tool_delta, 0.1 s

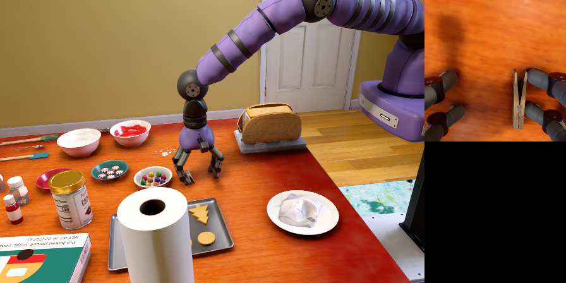R -57 512 803, 0 100 0, -95 0 -32, 64, tips 19 -42 146, 18 38 147, -18 37 147, -18 -39 147. Camera 527, -2 46 89, 100 4 0

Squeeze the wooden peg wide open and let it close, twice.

R500500501500500500483t500508500i500488500m500488500r500512500
